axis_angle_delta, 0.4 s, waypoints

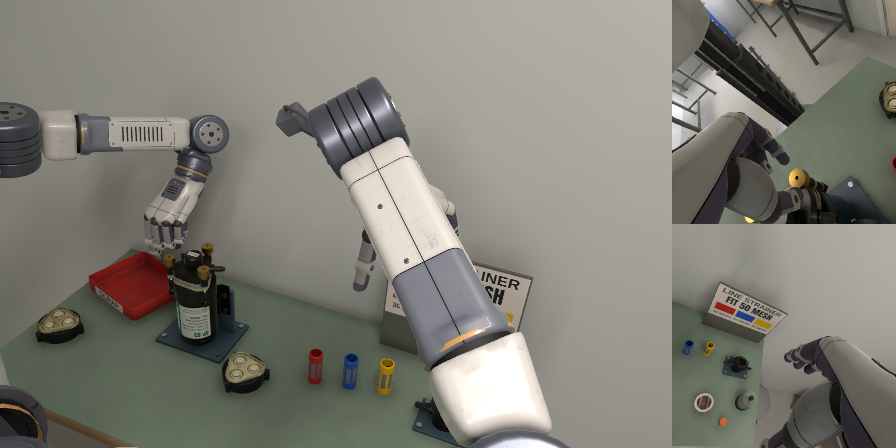R 513 -216 474, 0 0 -100, 100 0 0, 96, tips 15 -12 123, 21 106 124, 4 106 125, -13 107 122, -28 104 102. L 544 302 226, 0 0 -100, 98 21 0, 15, tips 15 -25 125, 15 -68 125, 7 -43 74, -10 -40 66, -21 -39 60. Camera 13 -544 875, 66 55 -52, 67 -74 6

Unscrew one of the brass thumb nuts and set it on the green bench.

right position: 0.0 0.1 0.0; rotation: -0.19 0.42 0.89 0.1
left position: -0.1 0.0 -2.0; rotation: -0.10 0.82 0.56 0.3; gripper: 1.0; thumb: 0.0 -0.6 0.0; index: 0.0 0.5 0.0; middle: 0.0 0.0 0.0; ring: 0.0 0.0 -0.1; little: 0.0 0.0 0.0
